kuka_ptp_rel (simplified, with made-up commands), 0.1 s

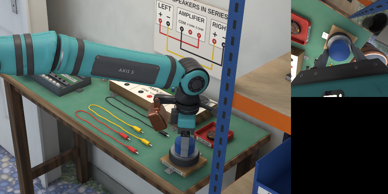R joints 28 11 97 0 72 -156, 673 -329 66, 0 1 -100, -79 -61 -1, 69. Camera -231 -1012 875, 63 59 -50, 69 -72 2

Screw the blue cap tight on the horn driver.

PTP_REL {A1 0.03, A2 0.01, A3 0.00, A4 0.03, A5 0.02, A6 -0.71}
GRIP(29.1)
